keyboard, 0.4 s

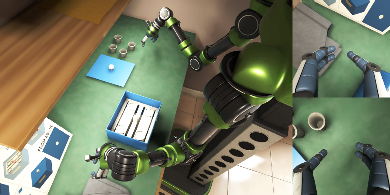R 86 839 1066, -16 96 24, 75 -4 66, 71, tips 0 -45 146, 12 44 147, -12 43 147. L -134 792 207, -46 88 -11, -21 1 98, 30, tips 0 24 145, 12 -23 147, -12 -23 146. Base. Camera 934, 7 81 58, 100 -9 0

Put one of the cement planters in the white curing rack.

R> a71 r4 w14 i2 e13 l8 L> x1
